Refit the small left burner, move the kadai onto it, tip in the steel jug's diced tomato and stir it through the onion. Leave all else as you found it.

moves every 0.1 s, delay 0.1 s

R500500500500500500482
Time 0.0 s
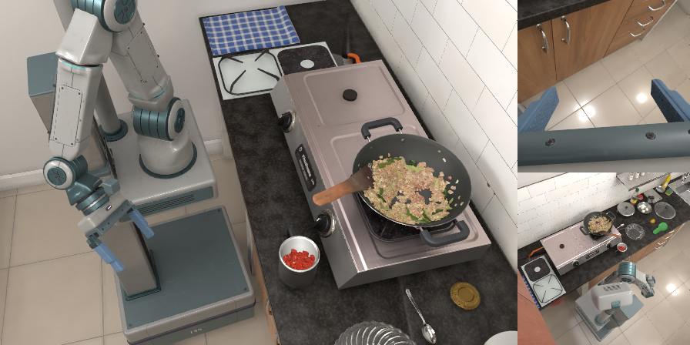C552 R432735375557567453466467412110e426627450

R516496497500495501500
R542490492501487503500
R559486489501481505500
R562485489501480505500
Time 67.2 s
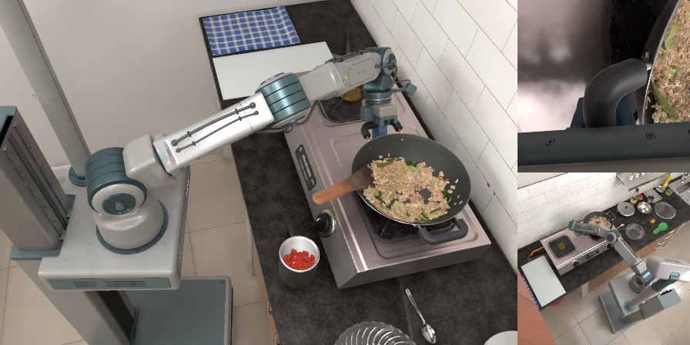C552 R579741459515583446523444420017e510671430

R500495494485501496500
R500495495487501496500
R500496497490501497500
R500495497491501497500
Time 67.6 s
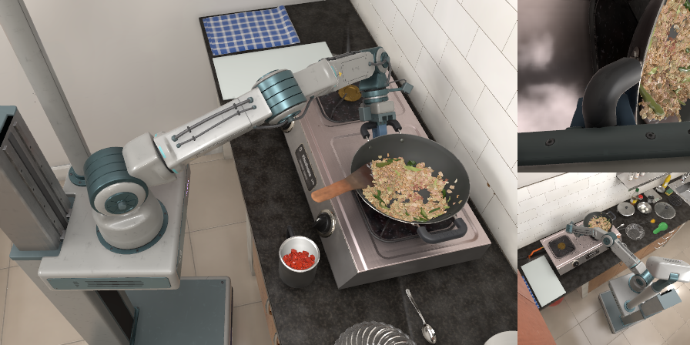C552 R579740456518571432519429432017e509675436

R500495498492500497500
R499490499494500498500
R499482499
R500476497
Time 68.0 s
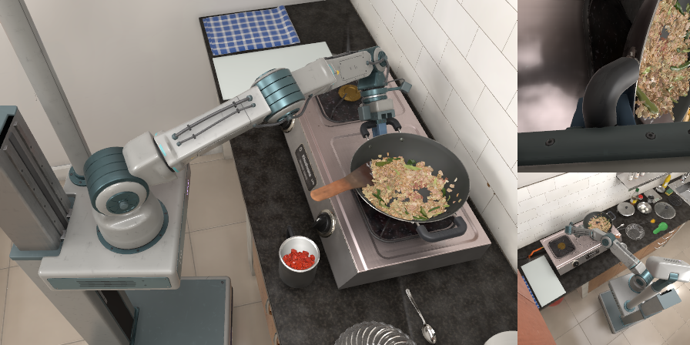C552 R579737456519569431518428433017e508674437

R499476499493500498500
R499484500
R499492500
hold
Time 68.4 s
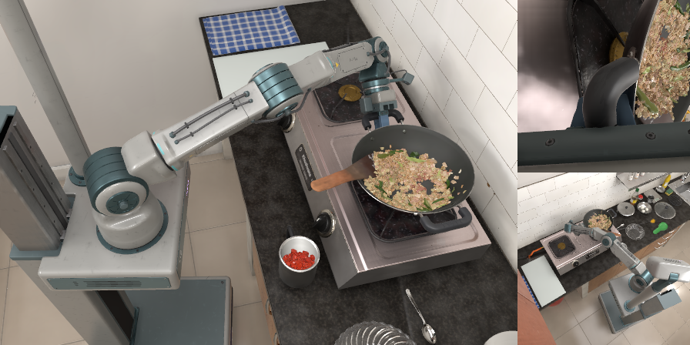C552 R579732456520568429518426435017e507672437

R499497498495500499500
R498496499494500499500
R498496501493500499500
R493496509493497499500
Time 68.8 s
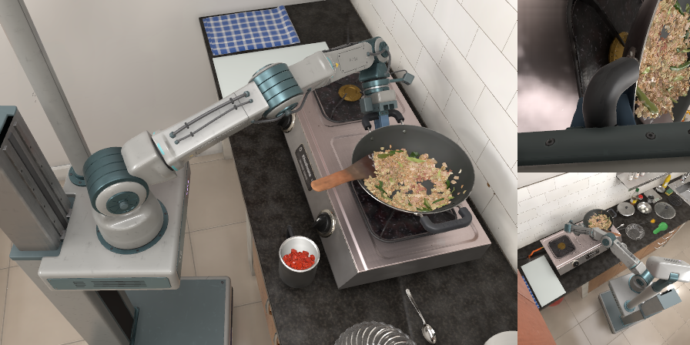C552 R579732457520566428518425436017e507673438

R485495520493493499500
R478494532494489498500
R474494540495487498500e487485511
R472496544495486499500e486488513
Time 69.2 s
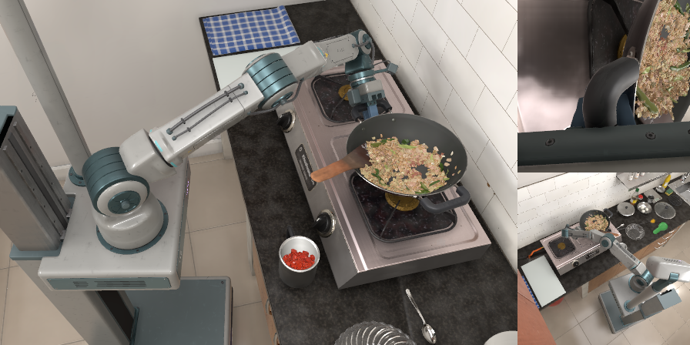C552 R571731469531564430526423441017e503667442

R472496545496486500500e483491518
R472497546496486500500e480493519
R472495546496486499500e480495520
R472495545496485498500e479496520
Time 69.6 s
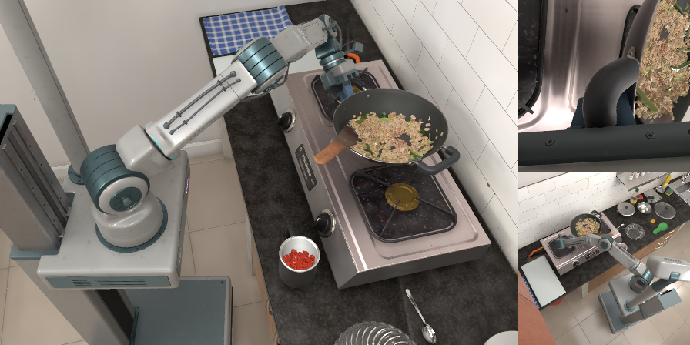C552 R558730489545565439540424449017e497663449

R472495545496485498500e478497519
R473495545496485498500e479498519
R474495544496485497500e479499519
R475496543497485497500e479501517
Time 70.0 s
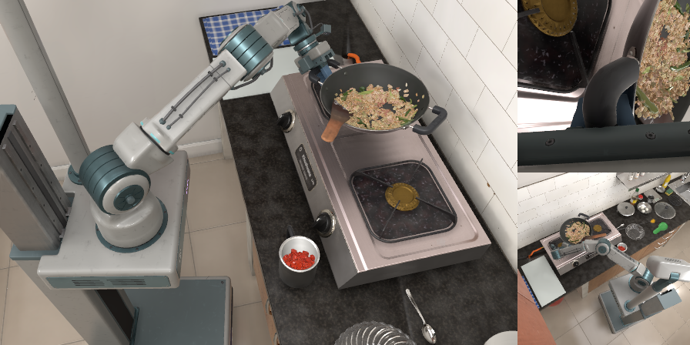C552 R546730508559565451552424461017e489661457

R476496541497486498500e480502516
R477496540497486497500e480502516
R479497539497486496500e481503515
R484502531497488496500e485506512
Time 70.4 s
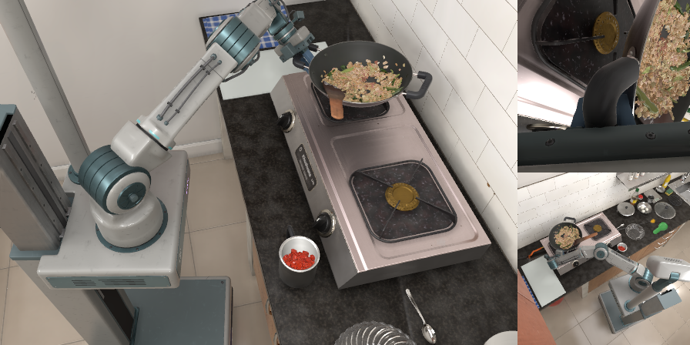C552 R535730528569565468561424476017e483662464

R492506521498492497500e490508508
R498510508e494509505
R500509501e496508503
R500508498e496506502
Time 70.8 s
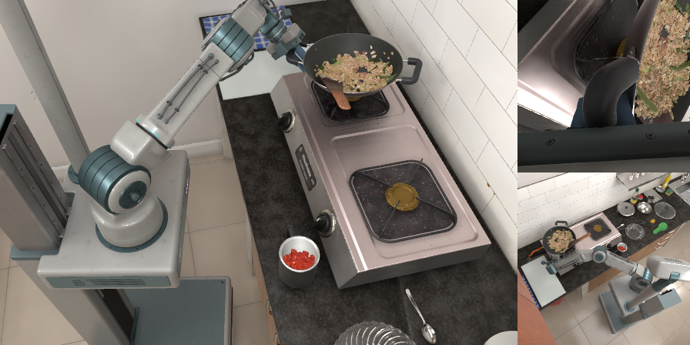C552 R533735532569566471563425478017e481666466

R500505499498500496500e497503500
R499501500500500498500e499500497
R497499500501500500500e500499495
R496499500502501501500e500498495
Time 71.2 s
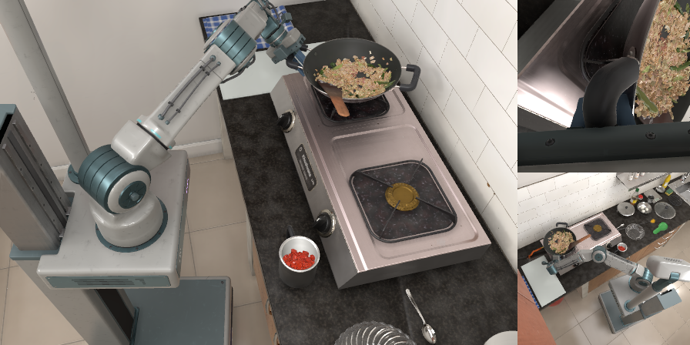C552 R533738532566571474567429476017e483666465

R497499501501501501500e500498496
Re499498498
R499498500498500497500e496499500
Re497498499
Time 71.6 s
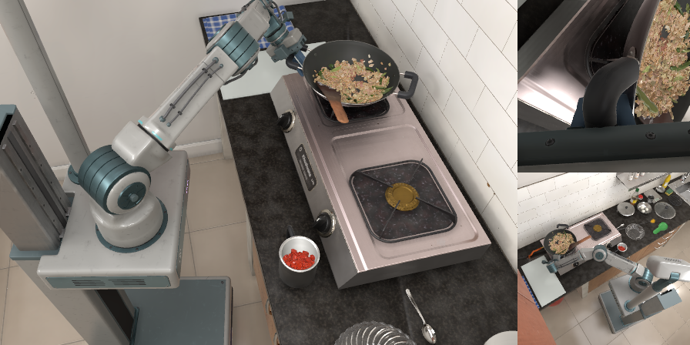C552 R532738532564573475568432474017e484666465

hold
hold
hold
R499497499
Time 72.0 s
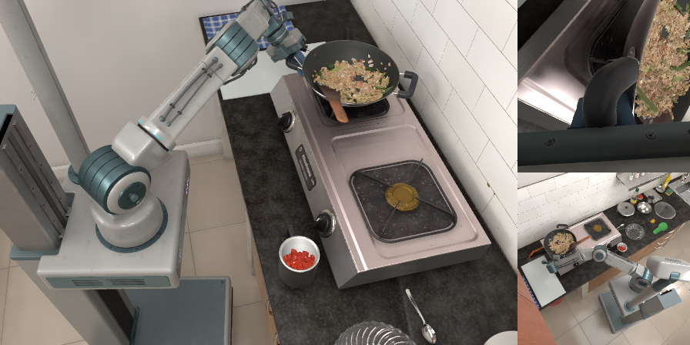C552 R532738533564573474568432475017e484666465

hold
hold
hold
hold
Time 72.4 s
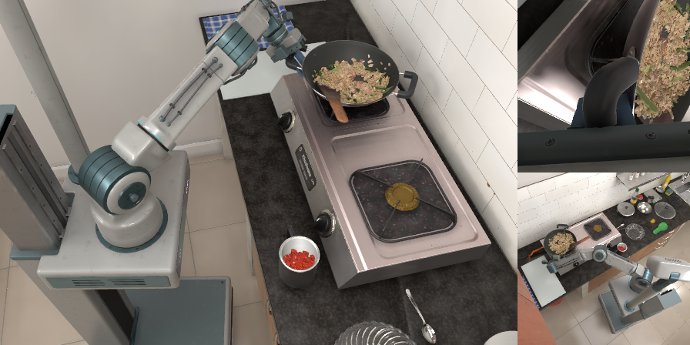C552 R532738532564573475568431475017e484666465

hold
hold
hold
hold
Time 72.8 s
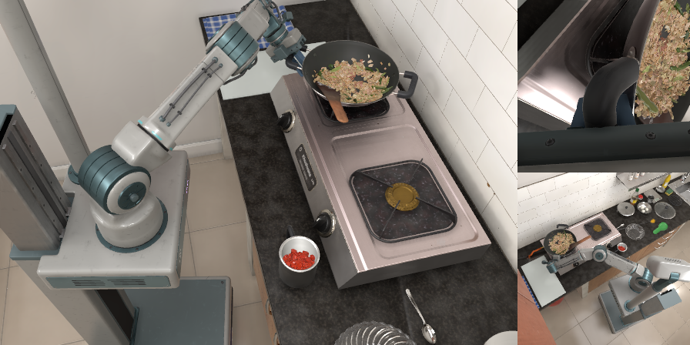C552 R532738532564573475568432475017e484666465

hold
hold
hold
hold
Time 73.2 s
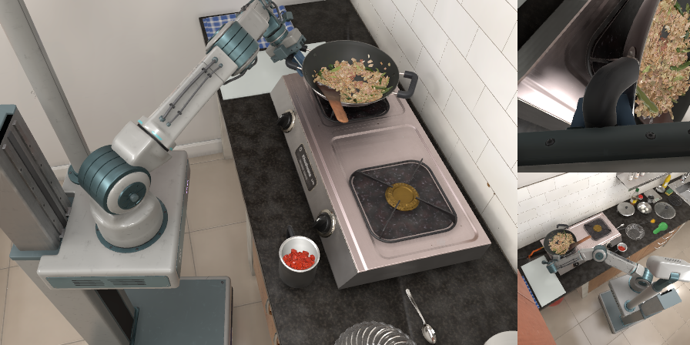C552 R532738532564573475568432475017e484666465

hold
hold
hold
hold
